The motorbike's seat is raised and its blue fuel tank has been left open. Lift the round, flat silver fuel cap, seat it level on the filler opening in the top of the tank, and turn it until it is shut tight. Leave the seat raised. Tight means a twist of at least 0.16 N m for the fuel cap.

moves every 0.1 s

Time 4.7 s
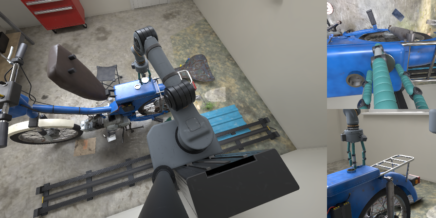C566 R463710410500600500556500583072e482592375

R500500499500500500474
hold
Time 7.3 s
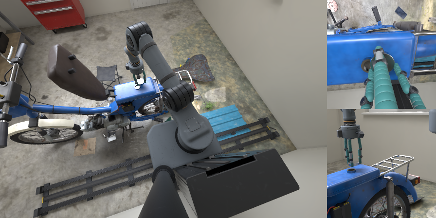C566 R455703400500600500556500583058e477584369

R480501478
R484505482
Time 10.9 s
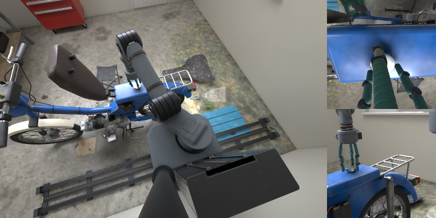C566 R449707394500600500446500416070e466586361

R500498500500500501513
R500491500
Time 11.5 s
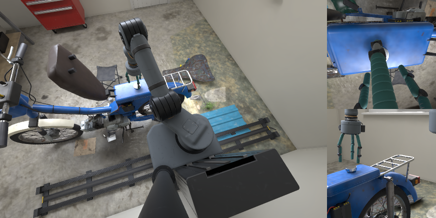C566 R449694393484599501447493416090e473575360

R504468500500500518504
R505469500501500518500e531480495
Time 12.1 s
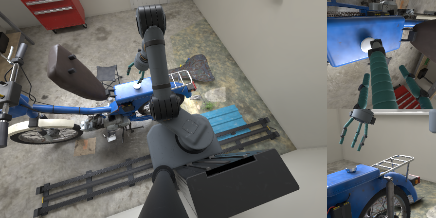C566 R452678394454588503452478415094e491564358

R500498500500500502503
hold
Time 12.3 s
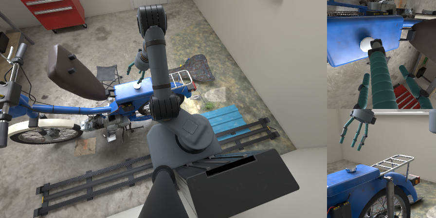C566 R452678394453588503452477415095e492564358

hold
hold
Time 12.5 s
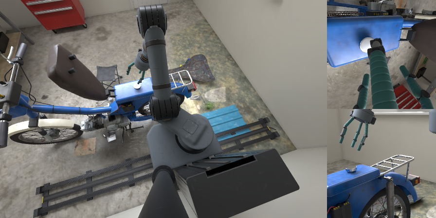C566 R452678394453588503452477415097e492564358

hold
hold
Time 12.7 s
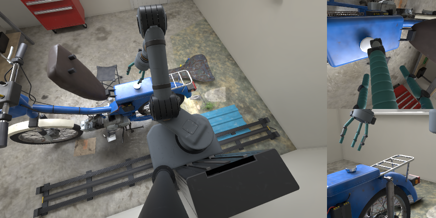C566 R452678394453588503452477415097e492564358

hold
hold
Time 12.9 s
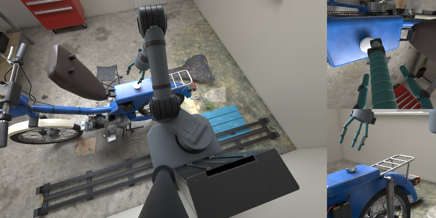C566 R452678394453588503452477415097e492564358

hold
hold
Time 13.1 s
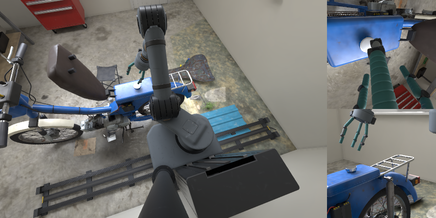C566 R452678394453588503452477415097e492564358

done
